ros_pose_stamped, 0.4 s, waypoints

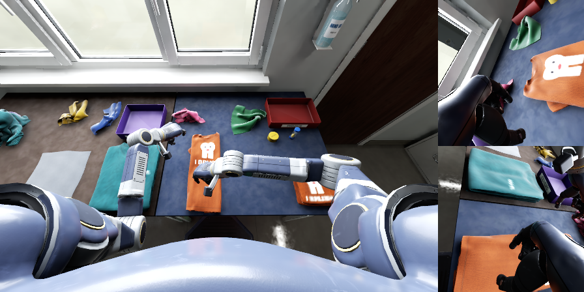R 286 63 119, -23 0 -97, 50 86 -12, 32, tips 15 14 124, 15 79 125, 6 44 74, -10 40 66, -21 40 59. L 523 205 109, 26 5 -97, -69 71 -15, 32, tips 15 -14 125, 15 -79 126, 7 -43 74, -10 -41 66, -21 -39 59. Base. Head 0 60. Camera 100 1 776, 50 0 -87, 0 -100 0
right_pose: {position: {x: 0.2859, y: 0.0630, z: 0.1188}, orientation: {x: -0.263, y: -0.958, z: 0.031, w: 0.113}}
right_gripper: {position: 0.0319}
right_thumb: {thumb_x: 0.0151, thumb_y: 0.0143, thumb_z: 0.1240}
right_index: {index_x: 0.0153, index_y: 0.0789, index_z: 0.1253}
right_middle: {middle_x: 0.0057, middle_y: 0.0435, middle_z: 0.0743}
right_ring: {ring_x: -0.0102, ring_y: 0.0401, ring_z: 0.0660}
right_little: {little_x: -0.0212, little_y: 0.0395, little_z: 0.0591}
left_pose: {position: {x: 0.5232, y: 0.2046, z: 0.1085}, orientation: {x: -0.383, y: 0.914, z: -0.029, w: 0.129}}
left_gripper: {position: 0.0320}
left_thumb: {thumb_x: 0.0150, thumb_y: -0.0143, thumb_z: 0.1246}
left_index: {index_x: 0.0147, index_y: -0.0794, index_z: 0.1258}
left_middle: {middle_x: 0.0066, middle_y: -0.0432, middle_z: 0.0738}
left_ring: {ring_x: -0.0097, ring_y: -0.0405, ring_z: 0.0659}
left_little: {little_x: -0.0213, little_y: -0.0386, little_z: 0.0594}
base: {forward: 0.0000, left: 0.0000, turn_left: 0.000}
head: {pan: 0.001, tilt: 1.051}

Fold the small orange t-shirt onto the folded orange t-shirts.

right_pose: {position: {x: 0.3061, y: -0.0120, z: 0.1230}, orientation: {x: -0.324, y: -0.941, z: -0.032, w: 0.095}}
right_gripper: {position: 0.0318}
right_thumb: {thumb_x: 0.0152, thumb_y: 0.0142, thumb_z: 0.1240}
right_middle: {middle_x: 0.0057, middle_y: 0.0436, middle_z: 0.0743}
right_ring: {ring_x: -0.0103, ring_y: 0.0401, ring_z: 0.0660}
right_little: {little_x: -0.0209, little_y: 0.0395, little_z: 0.0592}
left_pose: {position: {x: 0.5043, y: 0.2089, z: 0.1127}, orientation: {x: -0.467, y: 0.879, z: 0.046, w: 0.089}}
left_gripper: {position: 0.0322}
left_thumb: {thumb_x: 0.0152, thumb_y: -0.0148, thumb_z: 0.1245}
left_index: {index_x: 0.0148, index_y: -0.0790, index_z: 0.1260}
left_middle: {middle_x: 0.0066, middle_y: -0.0432, middle_z: 0.0735}
left_ring: {ring_x: -0.0097, ring_y: -0.0406, ring_z: 0.0657}
left_little: {little_x: -0.0210, little_y: -0.0386, little_z: 0.0595}
base: {forward: 0.0000, left: -0.0001, turn_left: 0.000}
